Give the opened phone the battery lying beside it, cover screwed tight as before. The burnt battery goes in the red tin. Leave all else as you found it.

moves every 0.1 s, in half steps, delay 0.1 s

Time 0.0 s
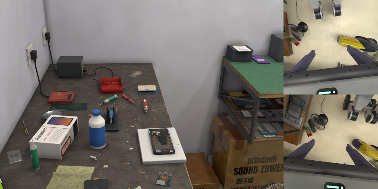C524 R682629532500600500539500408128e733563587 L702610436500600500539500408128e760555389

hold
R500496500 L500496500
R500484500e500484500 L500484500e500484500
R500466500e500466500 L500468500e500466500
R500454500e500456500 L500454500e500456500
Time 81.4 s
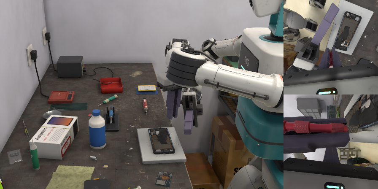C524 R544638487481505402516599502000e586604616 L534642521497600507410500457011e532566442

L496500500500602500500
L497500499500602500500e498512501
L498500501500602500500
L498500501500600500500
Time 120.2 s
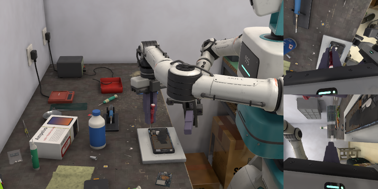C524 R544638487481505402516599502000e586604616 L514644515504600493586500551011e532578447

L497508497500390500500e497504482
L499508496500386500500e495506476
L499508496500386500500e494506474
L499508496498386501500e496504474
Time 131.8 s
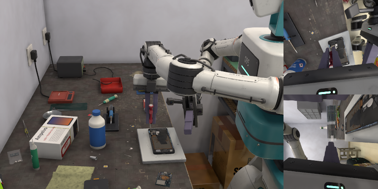C524 R544638487481505402516599502000e586604616 L515645515499600492600500491011e533574448

hold
hold
hold
L497498497
L495498493
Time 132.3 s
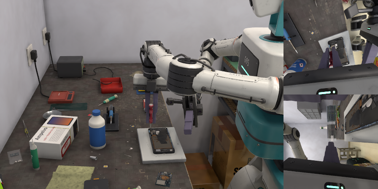C524 R544638487481505402516599502000e586604616 L515644515500600492600500491011e533574448

L497500493
L500500494500508500500
L501496497500546500500
L502494499500588500500
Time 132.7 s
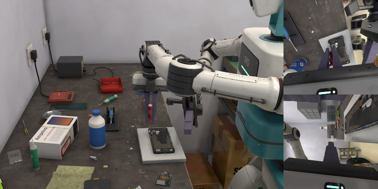C524 R544638487481505402516599502000e586604616 L514644514499600492599500489011e532574446

L504496500500606500500e497492488
L507496501500608500500
L509496501499608498500
L510498503499608498500
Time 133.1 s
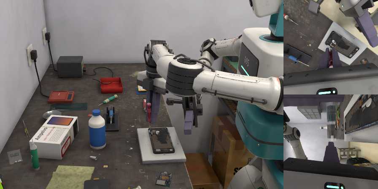C524 R544638487481505402516599502000e586604616 L515643514493600495565500424011e532573443

L510498504500608500500e497496482
L512498502500608500500
L512498502499608498500
L512498504499608498500
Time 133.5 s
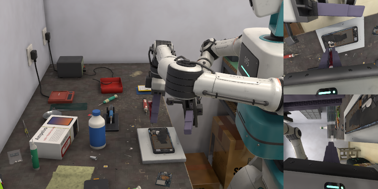C524 R544638487481505402516599502000e586604616 L517642514492600501487500401011e531573439

L511498506500608500500e498504490
L511500506500610500500e499502492
L511500506500610500500e499504498
L513498506500608500500
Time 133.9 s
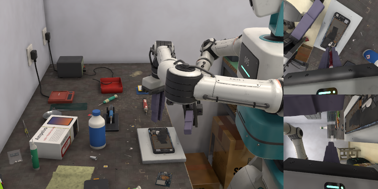C524 R544638487481505402516599502000e586604616 L520642515496600507417500444011e530575436

L511498506500608500500
L510498509500608500500
L513498510500610500500e502502516
L512500508500610500500
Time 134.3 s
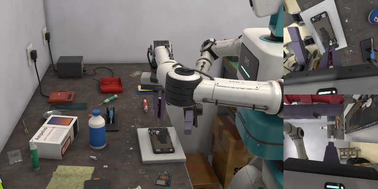C524 R544638487481505402516599502000e586604616 L522641517502600508403500523011e530577437

L512500508500608500500
L510500509500608500500
L510500509501610502500e505500524
L510500509501610502500e506498526
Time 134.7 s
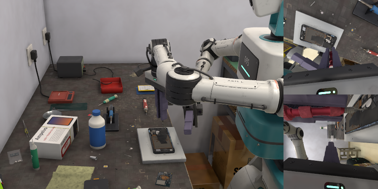C524 R544638487481505402516599502000e586604616 L525641519507600503452501588011e531578442

L507500508500608500500e507500527
L507500508500608500500e507498523
L509500507500610500500e507496523
L509502505500610500500e506500519
